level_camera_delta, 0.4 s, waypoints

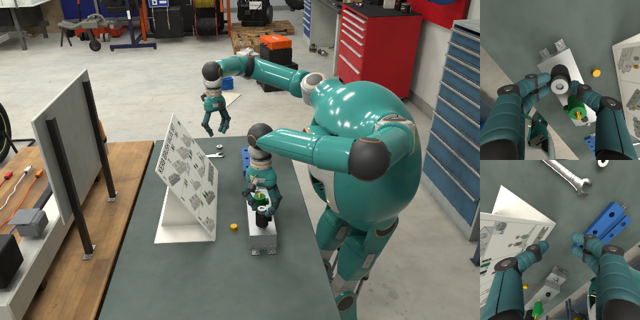R -114 653 1398, 0 100 -1, 76 0 65, 34, tips 0 -26 145, 12 25 147, -12 25 147. L 39 697 949, 0 100 1, -89 0 46, 28, tips 0 23 146, 12 -22 147, -12 -22 147. Base. Camera 830, -2 49 87, 100 4 0

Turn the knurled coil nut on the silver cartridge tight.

R500500500500500500499t500500500i500500500m500499500 L500500499500392500501t500499500i500500500m500500500 B500500500
